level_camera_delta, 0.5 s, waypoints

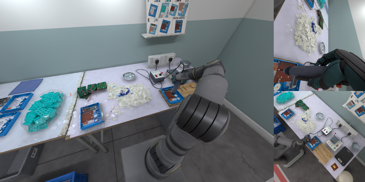R 268 388 463, 16 89 42, -92 -2 39, 31, tips 13 14 105, 20 58 106, 5 59 106. Base. Head -17 45. Camera 573, 0 71 71, 100 0 0

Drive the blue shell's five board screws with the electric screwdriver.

R500499500500500500485t501516497i498491498m500493497
